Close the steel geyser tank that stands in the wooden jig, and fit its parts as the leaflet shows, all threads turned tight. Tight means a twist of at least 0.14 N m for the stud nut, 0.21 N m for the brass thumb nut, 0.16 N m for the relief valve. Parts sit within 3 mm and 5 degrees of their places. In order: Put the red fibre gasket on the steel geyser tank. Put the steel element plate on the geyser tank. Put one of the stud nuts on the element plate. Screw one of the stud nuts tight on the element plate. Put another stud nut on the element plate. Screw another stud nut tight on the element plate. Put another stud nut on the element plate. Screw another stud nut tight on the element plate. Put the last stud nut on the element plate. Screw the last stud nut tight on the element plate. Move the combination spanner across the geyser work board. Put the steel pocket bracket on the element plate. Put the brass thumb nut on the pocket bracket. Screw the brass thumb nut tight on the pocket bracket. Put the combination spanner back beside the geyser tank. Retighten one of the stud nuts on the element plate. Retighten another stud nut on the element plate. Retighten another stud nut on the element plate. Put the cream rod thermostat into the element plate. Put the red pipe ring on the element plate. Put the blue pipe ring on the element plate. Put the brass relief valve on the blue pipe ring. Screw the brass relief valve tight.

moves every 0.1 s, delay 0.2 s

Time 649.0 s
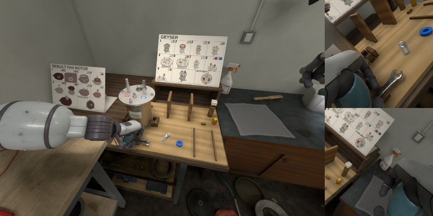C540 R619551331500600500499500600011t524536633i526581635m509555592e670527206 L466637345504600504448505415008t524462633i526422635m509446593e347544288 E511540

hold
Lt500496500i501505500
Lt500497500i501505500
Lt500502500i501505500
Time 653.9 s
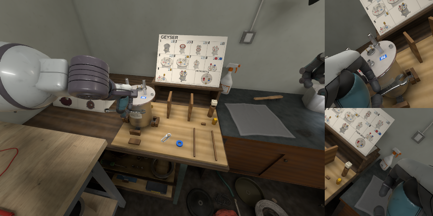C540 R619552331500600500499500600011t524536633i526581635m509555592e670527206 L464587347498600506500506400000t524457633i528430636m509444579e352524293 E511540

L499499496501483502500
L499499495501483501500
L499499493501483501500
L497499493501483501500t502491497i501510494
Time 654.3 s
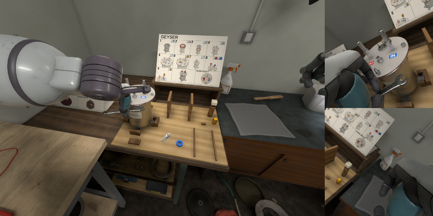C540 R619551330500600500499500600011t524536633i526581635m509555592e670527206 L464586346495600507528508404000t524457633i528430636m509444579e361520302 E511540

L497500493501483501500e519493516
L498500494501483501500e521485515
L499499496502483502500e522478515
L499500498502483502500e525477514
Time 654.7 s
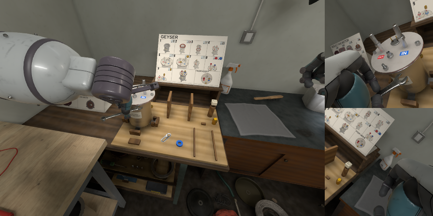C540 R619551330500600500499500600011t524536633i526581635m509555592e670527206 L462586343494599508548510413000t524457633i527430636m509444579e366519307 E511540

L499500500501483501500e523476511
L499501500501483501500e523475510
L498500500502483501500e523477509
L498500500502484501500e522477507
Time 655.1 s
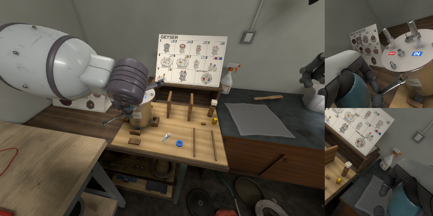C540 R619551330500600500499500600011t524536633i526581635m509555592e669527206 L461586342490599508570513430000t525457633i527430636m509444579e377507313 E511540

L498500500502484501500e521479506
L499500500502484501500e519486507
L499500500502486500500e517485504
L499501500502488500500e516483502
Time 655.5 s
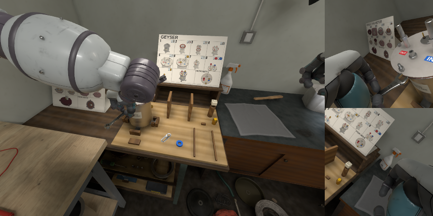C540 R619552331500600500499500600011t524536633i526581635m509555592e670527206 L461586342487599509585516449000t525457633i527430636m509444579e386499316 E511540

L499500500502490500500
L500500499501492500500
L500500500
hold
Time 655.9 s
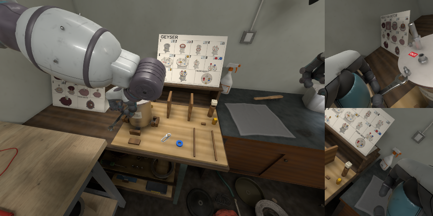C540 R619551330500600500499500600011t524536633i526581635m509555592e670527206 L460586342486598510592517463000t525457633i527430636m509444579e390495317 E511540

hold
hold
L500500500500499501500
L500501501
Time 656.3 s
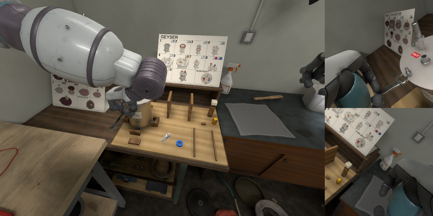C540 R619551330500600500499500600011t524536633i526581635m509555592e670527205 L460586342485598510593517467000t525457633i527430636m509444579e391495317 E511540

L501503502501499502500
L502503503
L502503503501499502500
L501501504
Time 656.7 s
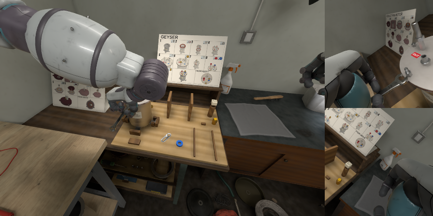C540 R619551330500600500499500600011t524536633i526581635m509555592e670527206 L460587343483598510593519468000t525457633i527430636m509444579e392496318 E511540

L500500504
L499500505e500497499
L499500505
L500499504
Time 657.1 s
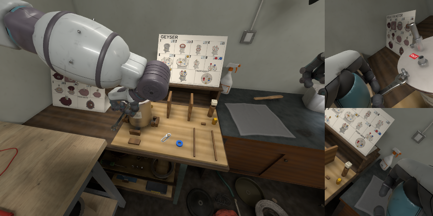C540 R619551330500600500499500600011t524536633i526581635m509555592e669527206 L460588345482598510593521469000t525457633i527430636m509444579e394496319 E511540

L500499504
L500500505t500492496
L500500505
hold
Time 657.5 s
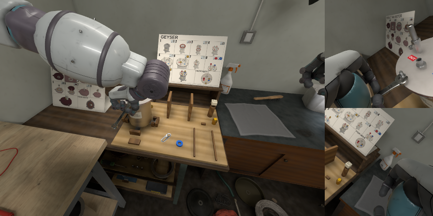C540 R619551330500600500499500600011t524536633i526581635m509555592e670527205 L460588347482598510593520469000t525457633i527430636m509444579e394495319 E511540

hold
L500500500
L500500500
hold
hold
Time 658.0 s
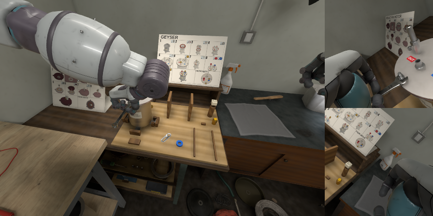C540 R619551330500600500499500600011t524536633i526581635m509555592e670527206 L460588347482598511593520469000t525457633i527430636m509444579e394496319 E511540

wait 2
L498500500500503500500
L497500501500506500500
L496499501500507500500
L496499501500506500500
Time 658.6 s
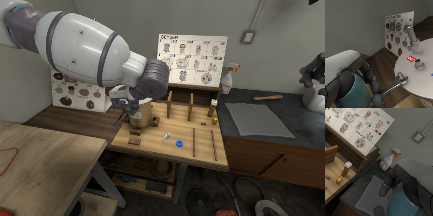C540 R619551330500600500499500600011t524536633i526581635m509555592e669527205 L460588347482598511592521466000t525457633i527430636m509444579e392496318 E511540

L496500501500506500500
L496500501500507500500
L495500501500507500500
L495500502500507500500
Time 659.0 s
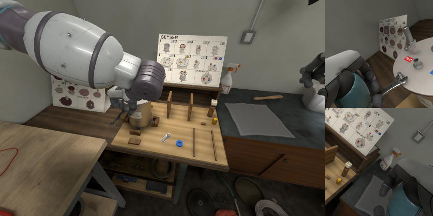C540 R619551330500600500499500600011t524536633i526581635m509555592e669527206 L458588348483598513588521458000t525458633i527430636m509444579e389496316 E511540

hold
hold
hold
L500500501500497500500
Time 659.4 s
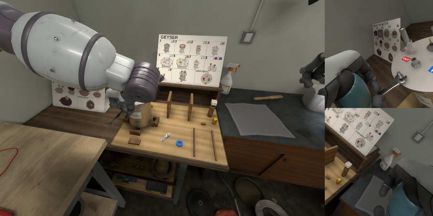C540 R619551331500600500499500600011t524536633i526581635m509555592e670527206 L458588348484598514585520451001t525458634i527430636m509444579e387496315 E511540

L502500500500494500500
L503500500500493500500
L504500500500493500500
L503500500
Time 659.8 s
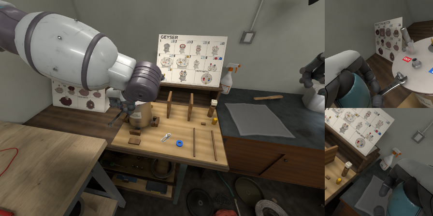C540 R619551331500600500499500600011t524536633i526581635m509555592e670527206 L458588348483598513588521456000t525458633i527430636m509444579e389496317 E511540

L502500500500498500500
hold
hold
L501500497e500496499
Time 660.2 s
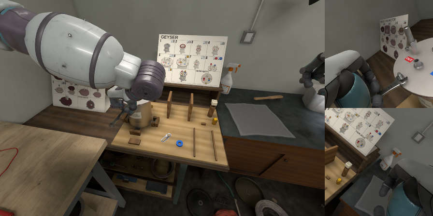C540 R619551331500600500499500600011t524536633i526581635m509555592e670527206 L459588348483598512590521462000t524458633i527430636m509444579e391497318 E511540

L501499493
L501499490
L500499488
L500499488
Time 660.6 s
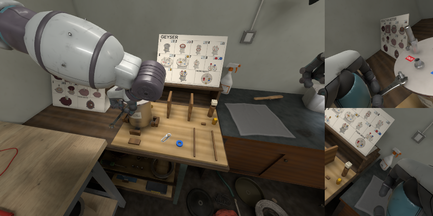C540 R619551330500600500499500600011t524536633i526581635m509555592e670527205 L459587346483598512590521462000t525458633i527430636m509444579e391496317 E511540

L502498489
L511498494499498499500
L522498498499494499500e527494511
L531499501499491500500e544482513
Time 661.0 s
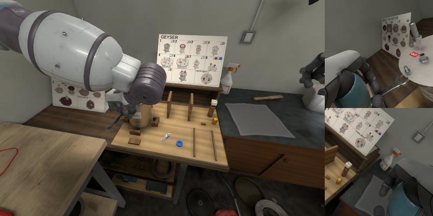C540 R619551330500600500499500600011t524536633i526581635m509555592e670527206 L459587342483598512590521462000t524458633i527430636m509444579e391496317 E511540

L537499504500490500500e550481513
L537499508500490500500e549484511
L535499511500489500500t499491496i502510493e553477505
L533499514500489499500e561462495
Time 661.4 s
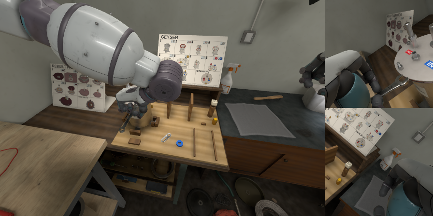C540 R619552330500600500499500600011t524536633i526581635m509555592e669527206 L473587342482598509594520474000t524458633i527430636m509444579e411489323 E511540

L532499517500489499500e561463491
L528498521500490500500e546482497
L522500525500491500500e529502505
L513502525500493499500e516509507
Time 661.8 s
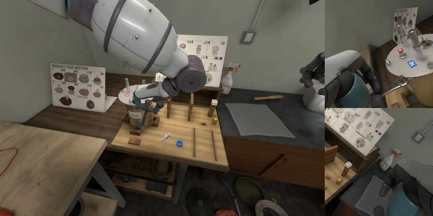C540 R619551331500600500499500600011t524536633i526581635m509555592e670527206 L487586349481598506597520490000t524458633i527430636m509444579e435477322 E511540

L505502521500496499500e508508505
L501501512500498500500
hold
L501499499
